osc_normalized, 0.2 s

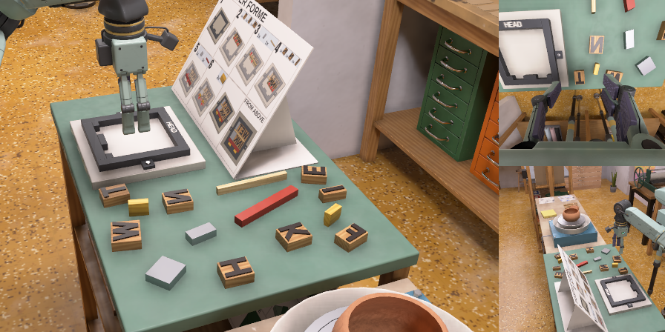R 538 9 185, 1 0 -100, -13 -99 0, 71. Base. Camera 253 -916 713, 41 73 -55, 88 -47 4

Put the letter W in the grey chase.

[-0.059, -0.109, -0.065, 0.003, -0.007, -0.454, -0.04, 0.000, 0.000, 0.000]
